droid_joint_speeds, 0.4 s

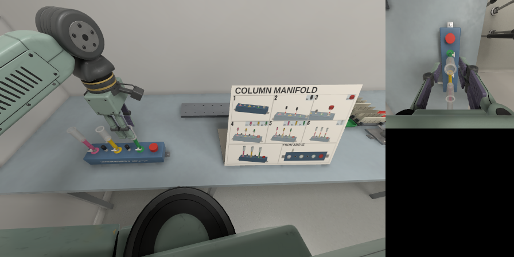R joints -91 108 58 121 57 105 59, 530 142 178, 0 0 -100, -99 15 0, 39. Torso joints 602. Base. Head -10 50. Camera 232 -13 487, 64 -11 -76, -18 -98 0

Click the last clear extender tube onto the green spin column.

[0.14, 0.17, -0.25, -0.23, -0.24, 0.20, -0.13, 0.42, 0.001, 0.000, 0.000, 0.000, 0.00, 0.00]
